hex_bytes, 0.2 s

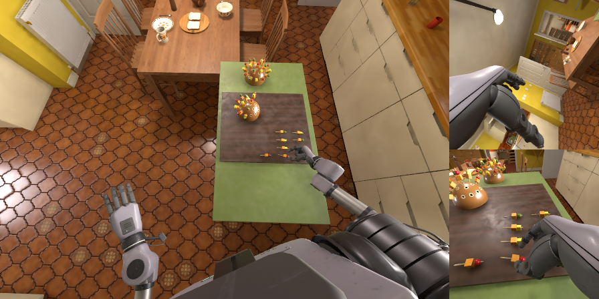R 362 791 231, -57 82 9, 38 17 91, 14, tips 15 26 124, 22 67 126, 5 43 74, -11 40 66, -27 38 59. L -355 580 -4, -63 61 49, -1 62 -78, 96, tips 15 12 123, 26 -105 124, 5 -106 125, -16 -106 122, -40 -102 103. Base. Camera 840, 0 95 31, 100 0 0

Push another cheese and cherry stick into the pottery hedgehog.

7CB80D8A97598308F6D8D800800800800800800800800800800800800800800800800800800800800800000800800800800800800800800800800800800800800800800800800
